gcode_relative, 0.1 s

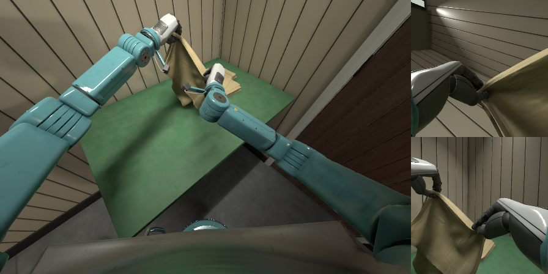R 651 -43 251, 80 30 -52, 58 -62 53, 0, tips 7 48 121, 21 48 125, 4 65 123. L 789 64 346, 85 -20 -49, -31 56 -77, 2, tips 17 -36 124, 21 -54 125, 5 -52 126. Base. Head -4 54. Camera 141 -5 551, 58 -4 -81, -7 -100 0

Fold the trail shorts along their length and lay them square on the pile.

T1 G91 G1 X2.6 Y2.0 Z-4.9 A1.4 B-0.9 C0.6 S0.0
T2 G91 G1 X-0.7 Y-0.5 Z1.5 A1.0 B-0.6 C0.2 S0.0
